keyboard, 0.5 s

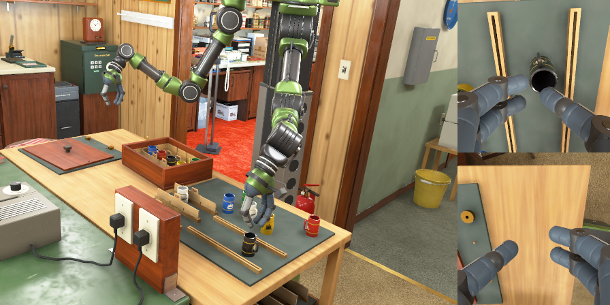R -498 507 1988, 0 100 0, 63 0 78, 30, tips 0 -24 146, 12 23 147, -12 23 147. L 122 568 1055, 0 100 0, -78 0 -62, 12, tips 0 15 145, 12 -14 147, -12 -14 147. Base. Camera 675, 3 34 94, 100 -9 0

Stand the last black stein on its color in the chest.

R> x1 L> d1 f30 w3 x1
